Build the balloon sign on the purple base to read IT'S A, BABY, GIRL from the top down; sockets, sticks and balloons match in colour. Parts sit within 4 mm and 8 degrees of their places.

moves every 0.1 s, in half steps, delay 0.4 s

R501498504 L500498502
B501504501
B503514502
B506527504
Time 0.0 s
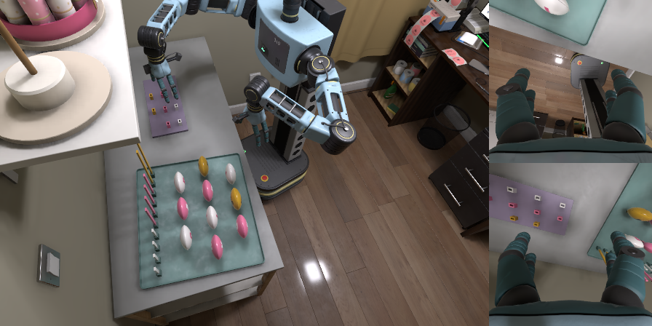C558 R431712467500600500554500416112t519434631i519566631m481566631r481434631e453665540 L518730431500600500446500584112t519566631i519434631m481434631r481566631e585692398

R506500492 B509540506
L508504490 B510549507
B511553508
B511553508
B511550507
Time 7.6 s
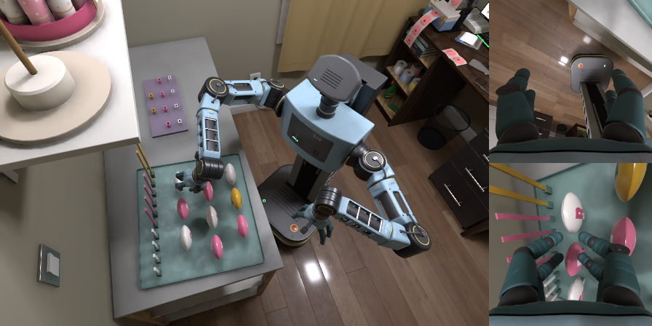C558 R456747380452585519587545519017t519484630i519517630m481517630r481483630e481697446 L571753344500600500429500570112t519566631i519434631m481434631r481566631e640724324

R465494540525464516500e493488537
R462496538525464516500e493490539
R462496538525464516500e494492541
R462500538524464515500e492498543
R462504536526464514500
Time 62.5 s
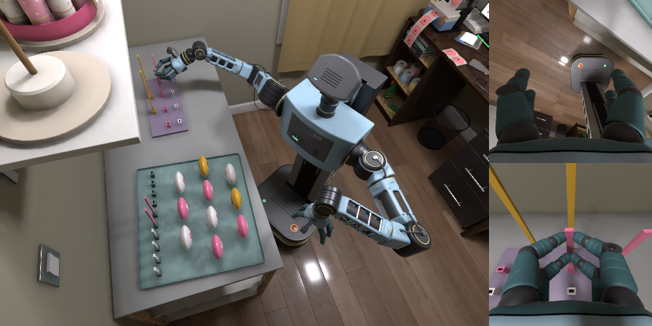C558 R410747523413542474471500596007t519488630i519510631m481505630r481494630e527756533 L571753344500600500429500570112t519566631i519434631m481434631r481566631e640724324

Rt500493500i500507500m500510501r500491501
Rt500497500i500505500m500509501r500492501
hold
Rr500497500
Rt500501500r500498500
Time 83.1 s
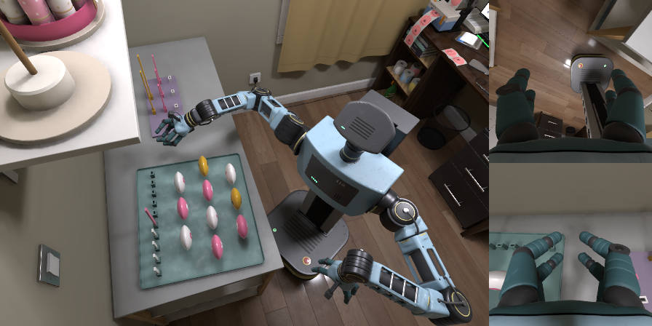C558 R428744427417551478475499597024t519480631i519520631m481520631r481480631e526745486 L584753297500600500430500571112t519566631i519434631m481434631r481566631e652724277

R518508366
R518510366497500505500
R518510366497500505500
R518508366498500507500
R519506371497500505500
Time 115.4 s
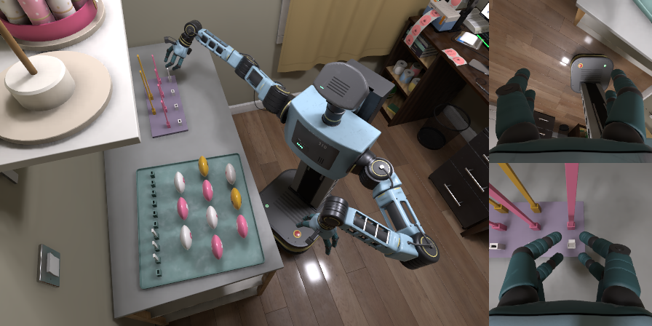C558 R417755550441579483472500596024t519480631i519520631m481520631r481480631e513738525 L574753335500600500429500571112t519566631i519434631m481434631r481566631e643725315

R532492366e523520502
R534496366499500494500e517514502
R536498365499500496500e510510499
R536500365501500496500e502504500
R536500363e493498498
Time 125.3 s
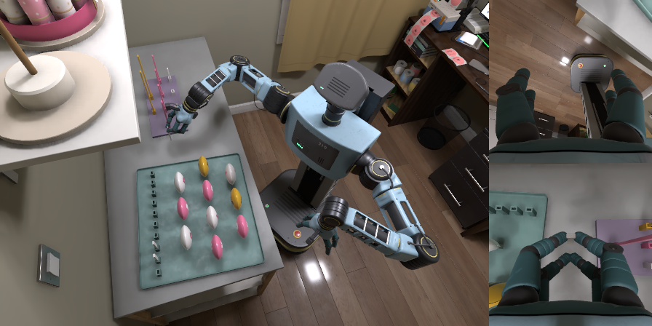C558 R434753450442579481470501596007t519489630i519512631m481505630r481494630e503733521 L574753335500600500429500571112t519566631i519434631m481434631r481566631e643725315

R481508637e550526510
R478506635e539518507
R476506636e526510504
R474506634e515504502
R473508631502502501500e509502502
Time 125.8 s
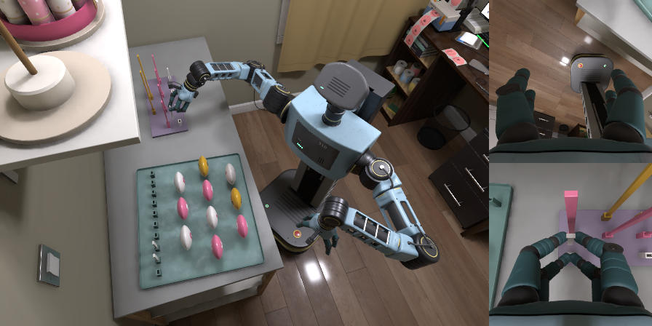C558 R432755480443580481470501595007t519489630i519512631m481505630r481494630e521744527 L574753335500600500429500571112t519566631i519434631m481434631r481566631e643725315

R475508622e500498500
R477506607503502503500e494496500
R481506589
R487504563
R493502539
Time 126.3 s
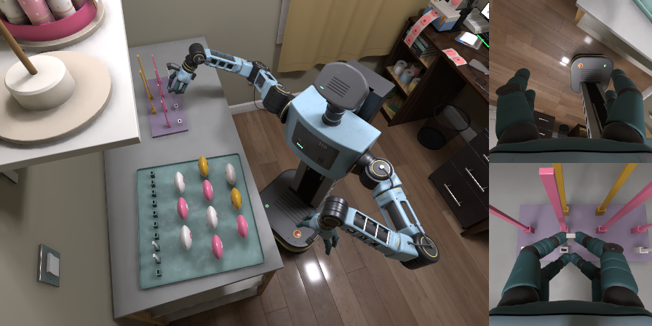C558 R426757510442580481470501595007t519489630i519512631m481505630r481494630e526746528 L574753335500600500429500571112t519566631i519434631m481434631r481566631e643725315

R498498517
hold
hold
hold
hold
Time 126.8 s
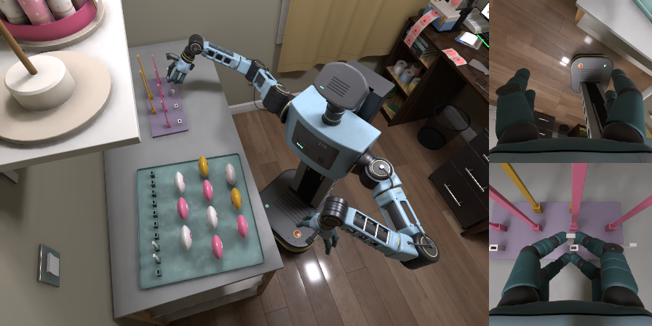C558 R423758526442579482471500596007t519489630i519512631m481505630r481494630e524745528 L574753335500600500429500571112t519566631i519434631m481434631r481566631e643725315

hold
hold
R502498501
hold
hold
R502498500
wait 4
R503498497
hold
hold
hold
R510506508498500500500
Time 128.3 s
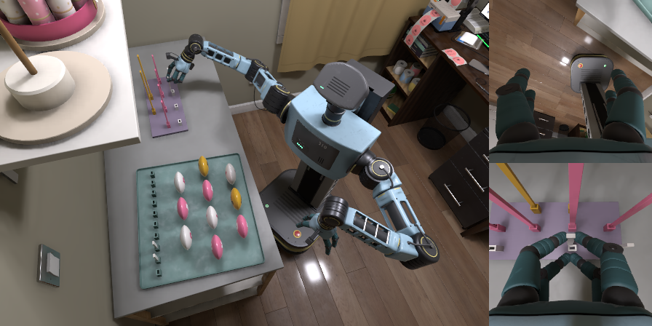C558 R422758526441579483471500596007t519489631i519512631m481505630r481494630e524745528 L574753335500600500429500571112t519566631i519434631m481434631r481566631e643725315

R514512515
R514510513
R508504508
hold
hold
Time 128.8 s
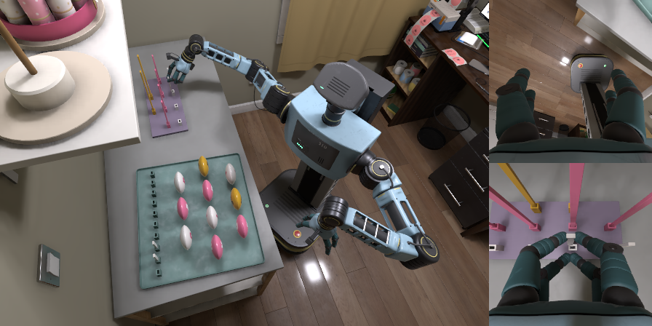C558 R423759526441579482471500596007t519489630i519512631m481505630r481494630e525745528 L574753335500600500429500571112t519566631i519434631m481434631r481566631e643724315

hold
R502500500
R502504500
R502508500
R502510500
R504512499
R504512499
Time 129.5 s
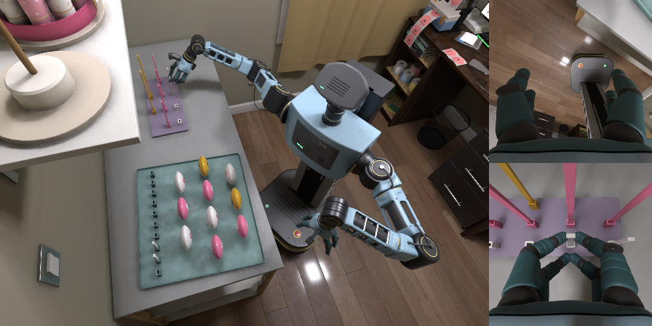C558 R424760528441579482471500596007t519489630i519512631m481505630r481494630e526746528 L574753335500600500429500571112t519566631i519434631m481434631r481566631e643725315

R502512500
R502512500e501512496
R502512500
R504512499
R502512500
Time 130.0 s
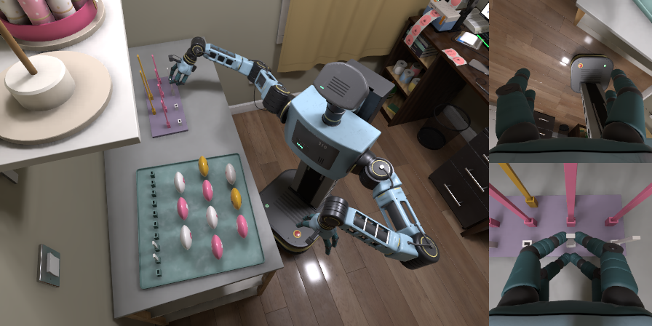C558 R424763527441579482471500596006t519489631i519512631m481505630r481494630e527746528 L574753335500600500429500571112t519566631i519434631m481434631r481566631e643725315

R502512500
R502512500t500510496i500483492m500487493r500513493
Rt500504498i500492497m500494497r500506497
Rt500499500i500501500m500501500r500499500
R504500501t500497500i500503500m500503500r500497500
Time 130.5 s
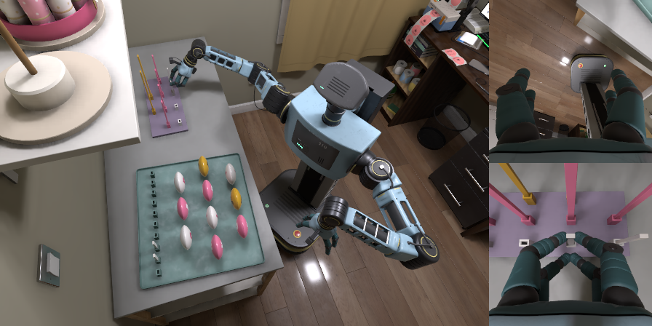C558 R424766527441579482471500596006t519489631i519512631m481505630r481494630e528748527 L574753335500600500429500571112t519566631i519434631m481434631r481566631e643725315

Rt500496500i500505500m500504500r500496500
Rt500493500i500507500m500510500r500491500
Rt500495500i500505500m500510501r500491501
R502498500i500502500r500492501
hold
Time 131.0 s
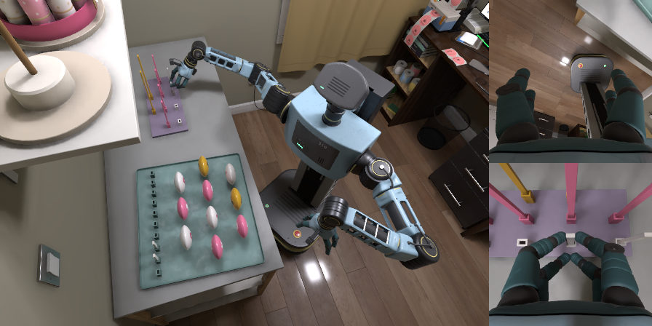C558 R424767527441579482471500596011t519487631i519514631m481507630r481492630e528749527 L574753335500600500429500571112t519566631i519434631m481434631r481566631e643725315

Rm500502500
hold
Rm500501500
hold
hold
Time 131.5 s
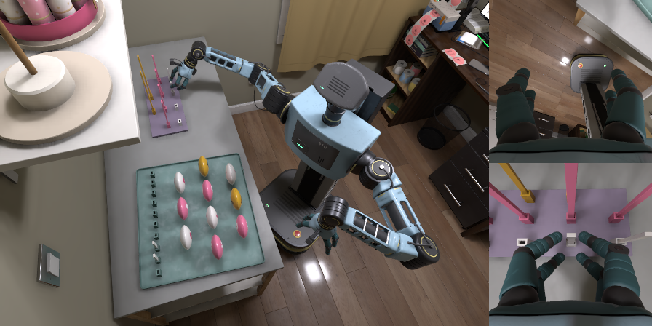C558 R424768527441579482471500596021t519481631i519519631m481517631r481483631e528749527 L574753335500600500429500571112t519566631i519434631m481434631r481566631e643725315

hold
hold
hold
hold
hold
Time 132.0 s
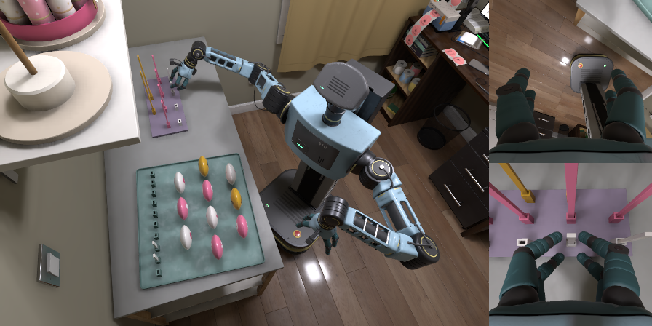C558 R424768527441579482471500596021t519481631i519519631m481518631r481482631e528749527 L574753335500600500429500571112t519566631i519434631m481434631r481566631e643725315

hold
hold
hold
hold
hold
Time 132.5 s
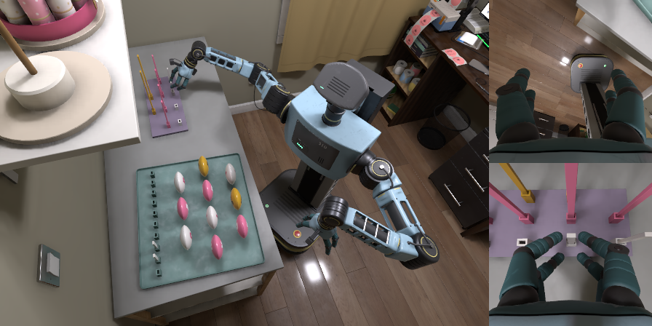C558 R424768527441579482471500596021t519481631i519519631m481518631r481482631e528749527 L574753335500600500429500571112t519566631i519434631m481434631r481566631e643725315

R502476500t500499500i500501500m500502500r500498500
R502456500
R502442500
R502444500i500501500e484484502
R502458500e487492499
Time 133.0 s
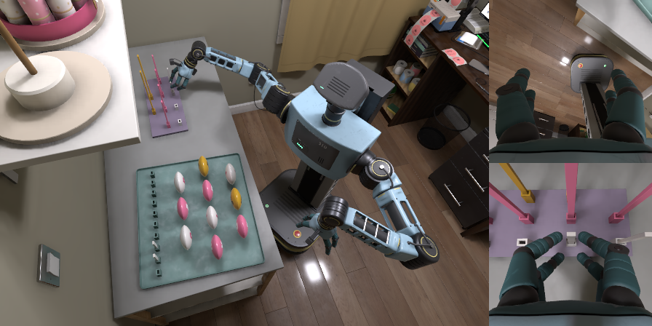C558 R424767527441579482471500596021t519481631i519519631m481518631r481482631e528749527 L574753335500600500429500571112t519566631i519434631m481434631r481566631e643725315

R502474500
hold
hold
hold
R502498501 B501501500
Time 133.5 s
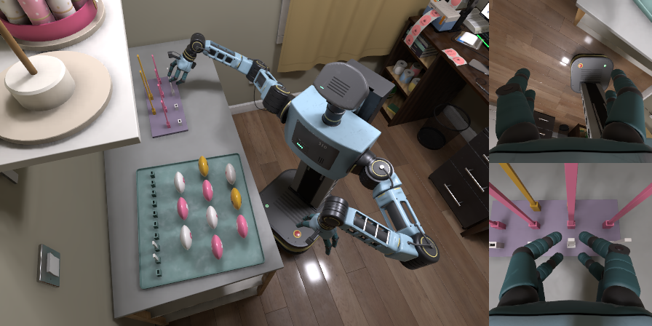C558 R424757527441579482471500596023t519480631i519520631m481520631r481480631e526745528 L574753335500600500429500571112t519566631i519434631m481434631r481566631e643725315

B505508500
B512521499
B519534499
B524542499
B525544499
B523539498
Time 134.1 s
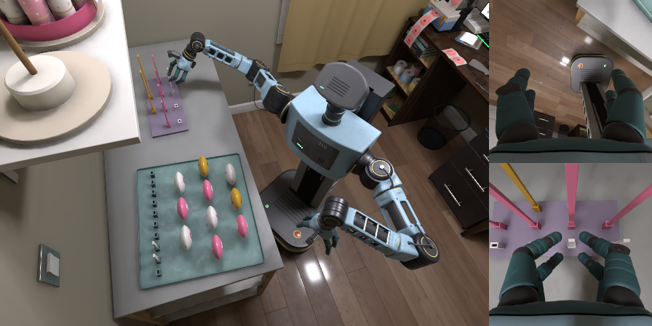C558 R424757527441579482471501596024t519480631i519520631m481520631r481480631e525745527 L574752335500600500429500571112t519566631i519434631m481434631r481566631e643724313

B517529499
B509514500
hold
hold
hold
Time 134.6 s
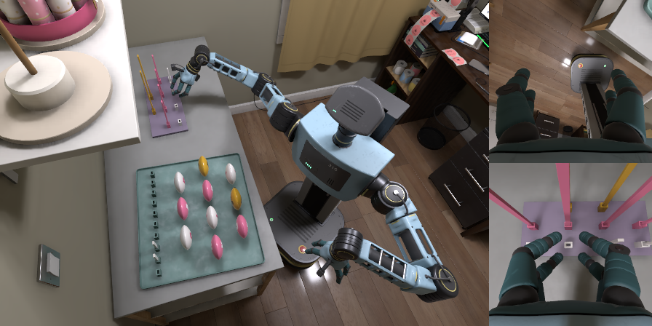C558 R431756503441579483471500596024t519480631i519520631m481520631r481480631e532745504 L581753310500600501430500571112t519566631i519434631m481434631r481566631e649724290

hold
hold
hold
hold
R504496476
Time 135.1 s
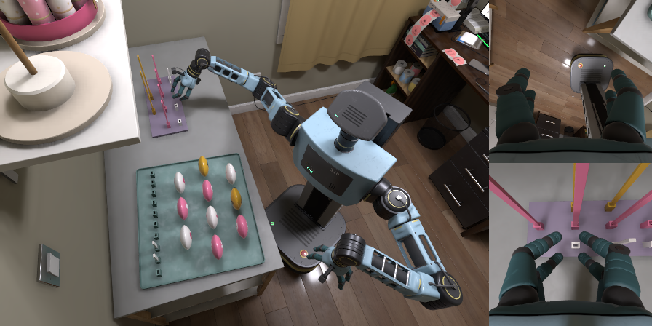C558 R432757501441579482471501596024t519480631i519520631m481520631r481480631e533745500 L581752308500600500430500571112t519566631i519434631m481434631r481566631e650724286

R506492449501500498500
R508488418
R509486397501500496500e491498498
R511486382e487498497
R511484371499500496500e476492496
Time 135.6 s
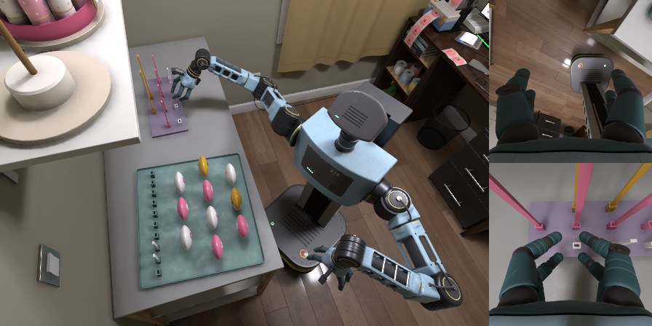C558 R432756499441579482471500596024t519480631i519520631m481520631r481480631e533745500 L581753307500600500430500571112t519566631i519434631m481434631r481566631e649724286

R510486366501500498500e468482496
R507488364501500498500e457476492
R505490363e450474488
R505490363500500498500e440470482
R503492363500502498500e435464479
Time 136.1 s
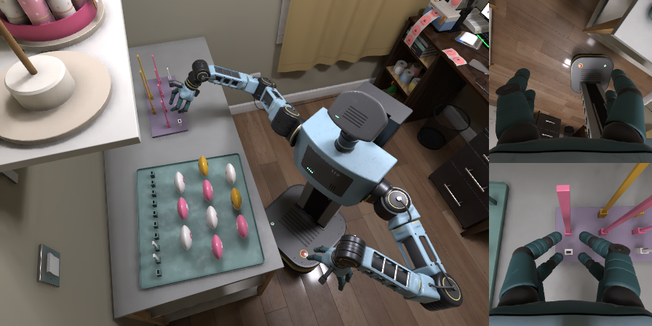C558 R433754477443581484472500596024t519480631i519520631m481520631r481480631e531744500 L581753307500600500430500571112t519566631i519434631m481434631r481566631e649725286

R503494365e429456472
R501494366e425454463
R501496364
R501498364498502500500
R503500363
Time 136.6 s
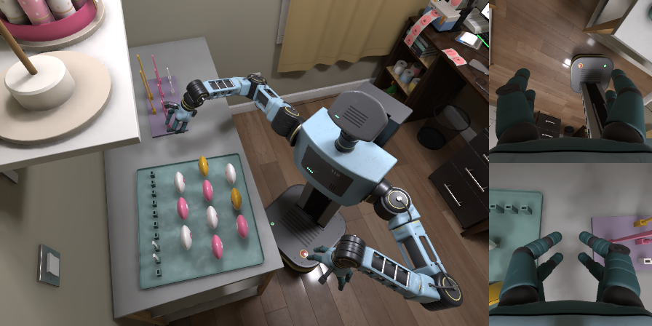C558 R434752446444582485473499596024t519480631i519520631m481520631r481480631e520738497 L581753307500600500430500571112t519566631i519434631m481434631r481566631e649724286

R503502365499502502500
R505504365
R505506365
R505508365499502502500
R505510365
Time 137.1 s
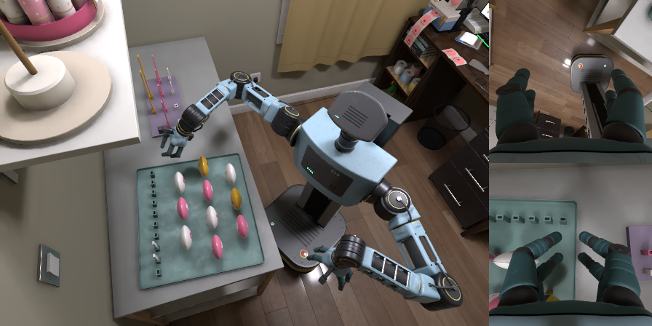C558 R433752416444582486475499597024t519480631i519520631m481520631r481480631e502726487 L581753307500600500430500571112t519566631i519434631m481434631r481566631e650724286

R507512364e458458383
R507514364497500503500
R508516366
R510516366497500503500
R510518368497502503500
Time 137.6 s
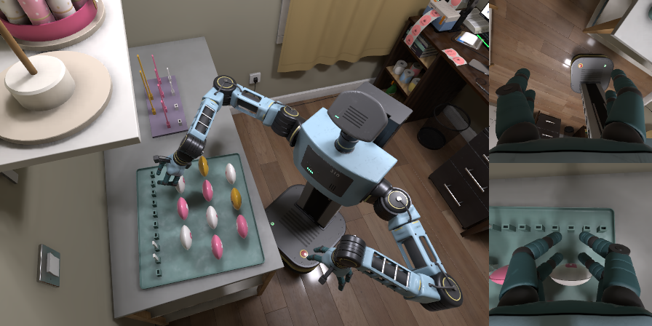C558 R434754386443581488477499597024t519480631i519520631m481520631r481480631e488714466 L581753307500600500430500571112t519566631i519434631m481434631r481566631e650724286

R511518371497502505500
R509520380
R509518395
R507516412497500503500
R503512439
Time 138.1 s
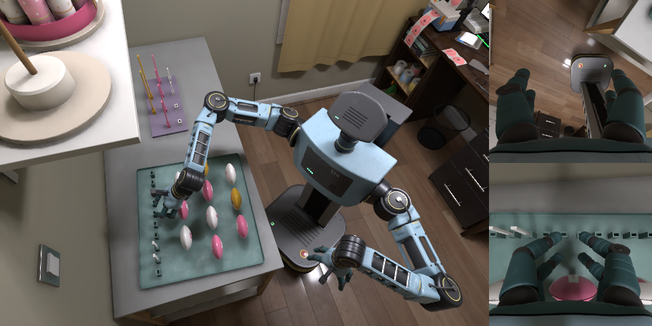C558 R435758356442581487478499597024t519480631i519520631m481520631r481480631e482709438 L581753307500600500430500571112t519566631i519434631m481434631r481566631e650725286

R501508465
hold
hold
hold
hold
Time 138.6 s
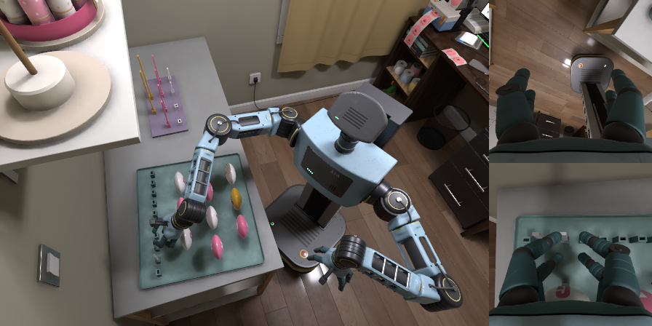C558 R436762333440579487479500598024t519480631i519520631m481520631r481480631e486711415 L581753307500600500430500571112t519566631i519434631m481434631r481566631e650725286

hold
R499498502
R497498505
hold
hold
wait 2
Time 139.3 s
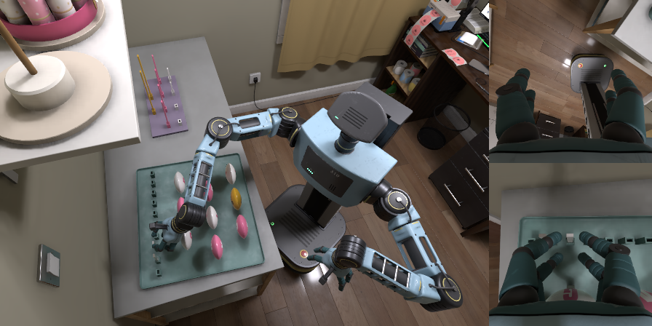C558 R436763331440579487478500598024t519480631i519520631m481520631r481480631e486712413 L581753307500600500430500571112t519566631i519434631m481434631r481566631e650725286

R498514500
R496530499i500499500m500499500r500501500
R493540498t500503499i500493498m500494498r500506498
R493536498t500499500i500499500m500499500r500501500
R498524499t500504499i500493498m500493498r500507498
Rt500499501i500501501m500501501r500499501
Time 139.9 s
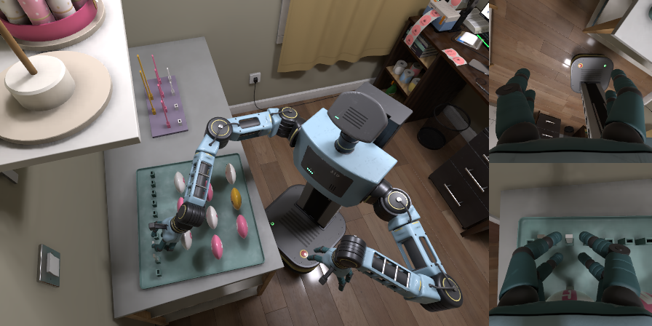C558 R436764331440579487478500598024t519480631i519520631m481520631r481480631e486712413 L581753307500600500430500571112t519566631i519434631m481434631r481566631e650725286

Rt500504499i500494498m500495498r500506498
Rt500502501i500498501m500498501r500502501
Rt500504501i500497501m500497501r500503501
Rt500503501i500498501r500502501
Rt500505501i500496501m500497501r500503501
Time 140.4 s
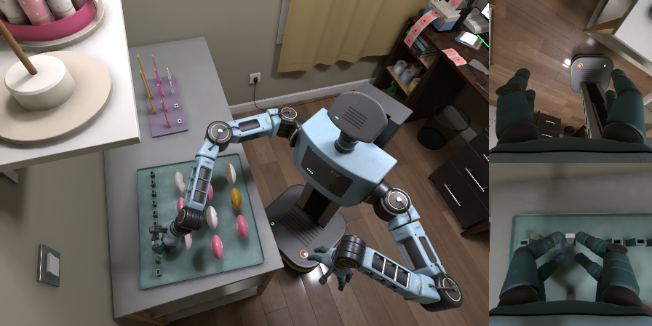C558 R434770331440579487478500598017t519482630i519516630m481516630r481484630e486715412 L581753307500600500430500571112t519566631i519434631m481434631r481566631e650725286

Rt500506500i500495500m500495500r500504500
Rt500501500i500500499m500495500r500505500
Ri500500499m500495500r500505500
Rm500495500r500505500
Rt500504499i500496499m500498499r500502499
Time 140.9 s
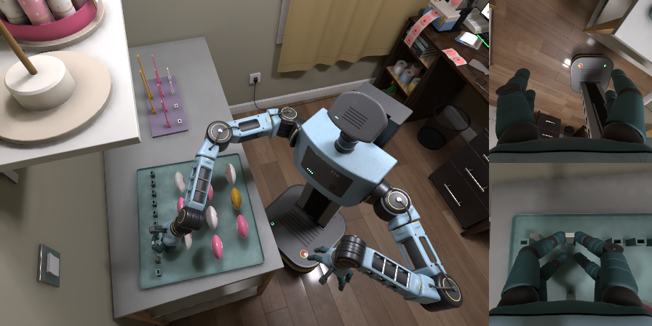C558 R434770331440579487478500598009t519487632i519512631m481512631r481488631e486715412 L581753307500600500430500571112t519566631i519434631m481434631r481566631e650725286

Rt500509497i500489496m500492496r500508496
Rt500513495i500483493m500486492r500514492
Rt500513494i500481491m500484491r500516491
Ri500480491
hold
Ri500481491
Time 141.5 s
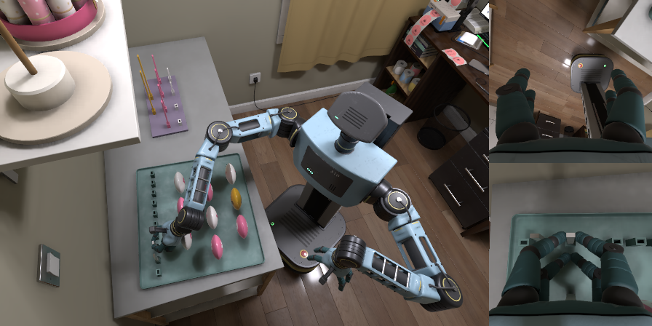C558 R434770331440579487478500598008t519488632i519513631m481507631r481493631e486715412 L581753307500600500430500571112t519566631i519434631m481434631r481566631e650725286

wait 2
R500486502
R500474502
R500460502
R500454502
R501454504
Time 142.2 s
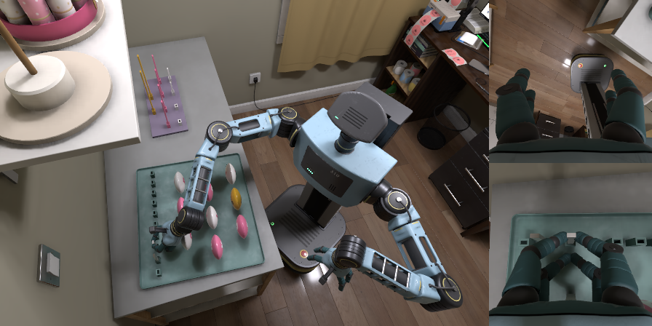C558 R434770331440579487478500598006t519490631i519512631m481506630r481495630e486715412 L581753307500600500430500571112t519566631i519434631m481434631r481566631e650725286

R501460512
R499466535500498500500e492476533
R495470561
R494476590500498500500
R492480609500496500500
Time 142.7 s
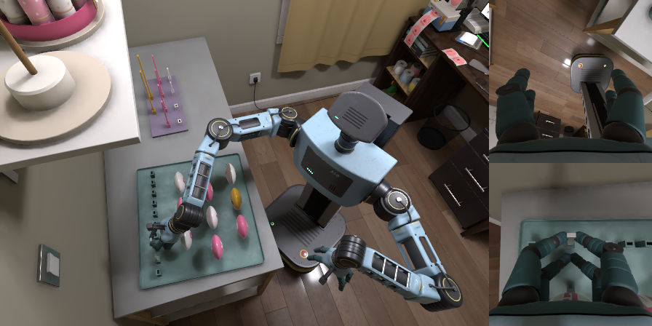C558 R434762331440579487478500598006t519490631i519512631m481506630r481495630e486712412 L581753307500600500430500571112t519566631i519434631m481434631r481566631e650725286

R492486624
R492488632501496498500
R493492638
R494492640501496498500
R496494639
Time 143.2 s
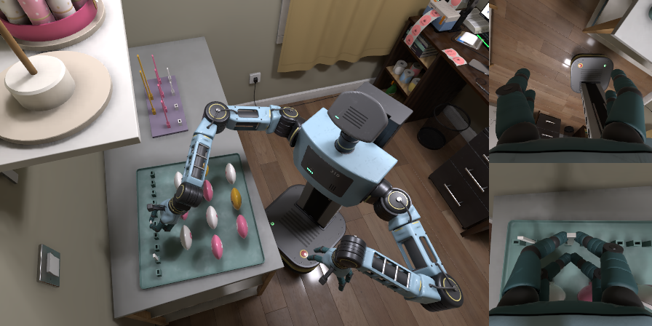C558 R433756347440578485476500597006t519490631i519512631m481506630r481495630e483708428 L581753307500600500430500571112t519566631i519434631m481434631r481566631e650724286

R498496639
R498496639500498500500
R500498638502496500500
R500498640
R502500640501498498500
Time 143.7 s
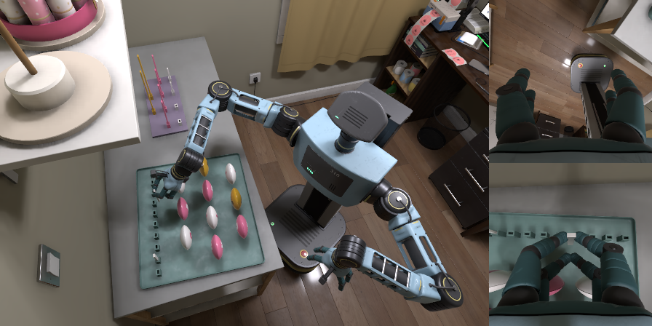C558 R432754377441579483473501596006t519490631i519512631m481506630r481495630e485712457 L581753307500600500430500571112t519566631i519434631m481434631r481566631e650724286

R502500640
R504502639500498500500e580562571
R504502639e581562560
R506504639e583558551
R504502639502500500500e581552542
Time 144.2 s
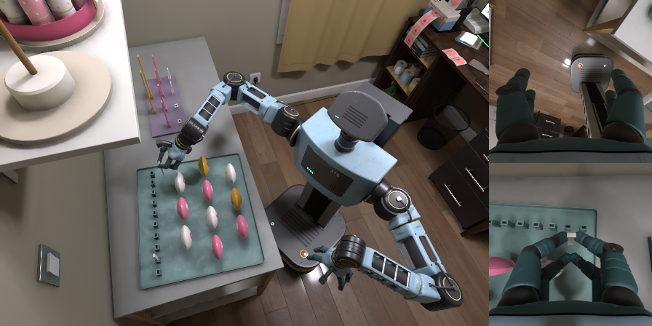C558 R432754407442579482471501596006t519490631i519512631m481506630r481495630e498722482 L581753307500600500430500571112t519566631i519434631m481434631r481566631e650724286

R506502639e576546532
R504504639e570540524
R504504639e565534519
R502506638t500511495i500480490e555526513
R500506638e546520509
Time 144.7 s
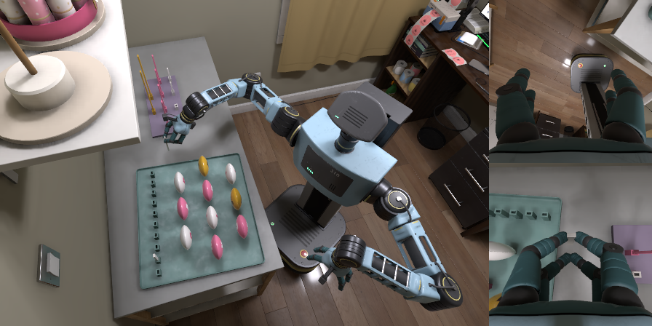C558 R433754438442579481470501595006t519490631i519512631m481506630r481495630e517736496 L581753307500600500430500571112t519566631i519434631m481434631r481566631e650725286

R497506637e534514506
R495506635502502501500e526510504
R491506630e515504502
R491506620e504500501
R489506606500504502500e496496501
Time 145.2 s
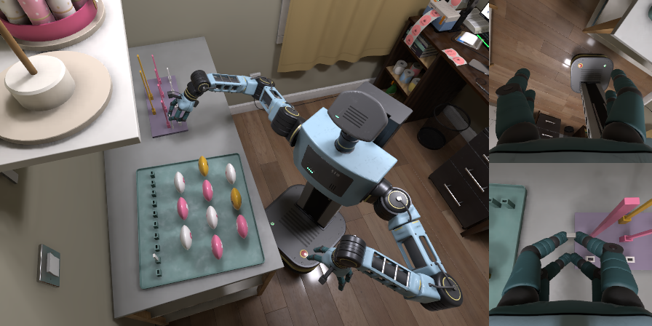C558 R433756468442579481470501595006t519490631i519512631m481506630r481495630e531743500 L581753307500600500430500571112t519566631i519434631m481434631r481566631e650724286

R491506589e494498500
R493504562e494492501
R495500538e492494500
hold
hold
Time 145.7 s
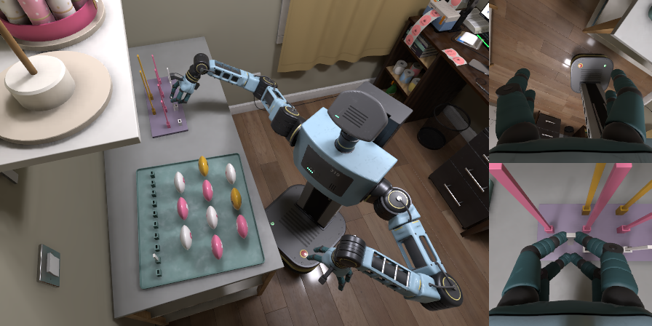C558 R431757495441579481470501596006t519490631i519512631m481506630r481495630e534744500 L581753307500600500430500571112t519566631i519434631m481434631r481566631e650724286

R502498500
hold
hold
hold
hold
R504498499
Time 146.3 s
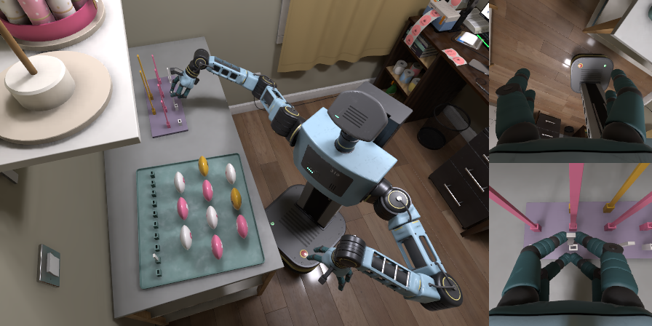C558 R430758502441579482471500596006t519490631i519512631m481506630r481495630e532744500 L581753307500600500430500571112t519566631i519434631m481434631r481566631e649724286

hold
R504498499
R504498499
hold
hold
R506506509
R508512516
R508510515
R506504509
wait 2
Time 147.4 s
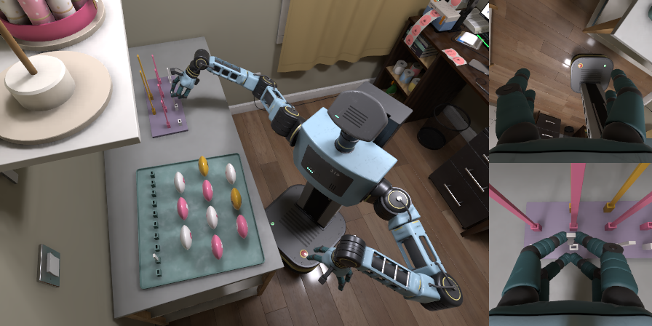C558 R430758502441579482471500596006t519490631i519512631m481506630r481495630e533744500 L581753307500600500430500571112t519566631i519434631m481434631r481566631e649724286

R502498500
hold
R502502500
R502504500
R502508500
R502510500
R502512500
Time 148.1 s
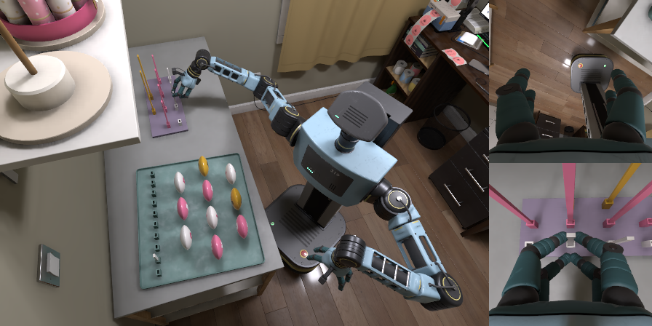C558 R431760504441579482471500596006t519490631i519512631m481506630r481495630e534744500 L581753307500600500430500571112t519566631i519434631m481434631r481566631e649724286

R502512500
R502512500
R502512500
R504512499
R504512501
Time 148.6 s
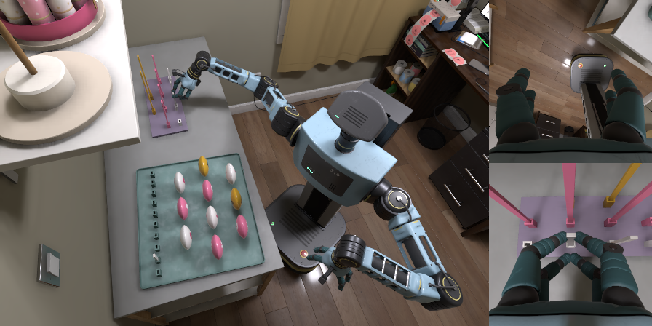C558 R431762504441579482472500596006t519490631i519512631m481506630r481495630e534745500 L581753307500600500430500571112t519566631i519434631m481434631r481566631e649724286

R504512501
R502512500
R502510500t500507497i500486494m500490495r500510495
R502506500t500502500i500497499m500498499r500502499
Rt500499500i500502500m500502500r500498500
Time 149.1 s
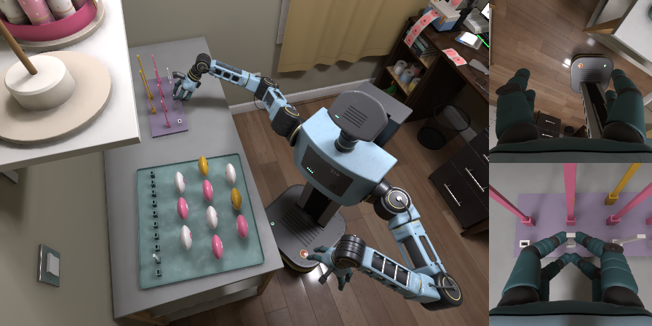C558 R431765504441579482471500596006t519490631i519512631m481506630r481495630e535746500 L581753307500600500430500571112t519566631i519434631m481434631r481566631e649724286

Rt500497500i500504500m500504500r500496500
Rt500494499i500506500m500509500r500491500
Rt500492499i500508499m500510500r500490500
Rt500495500i500504500m500508501r500492501
Ri500501500m500505501r500495501
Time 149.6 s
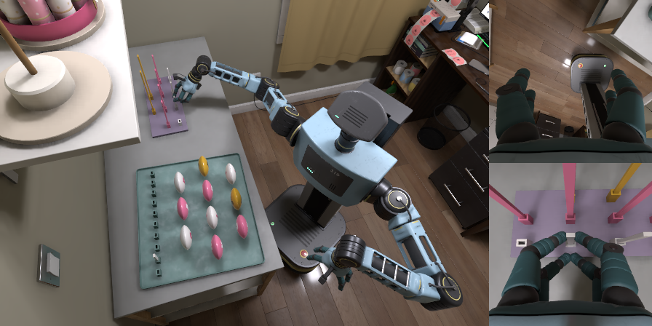C558 R431768504441579482472500596009t519488632i519513631m481507630r481493630e536746500 L581753307500600500430500571112t519566631i519434631m481434631r481566631e649724286

Rr500497501
hold
Ri500499500m500501500
hold
hold
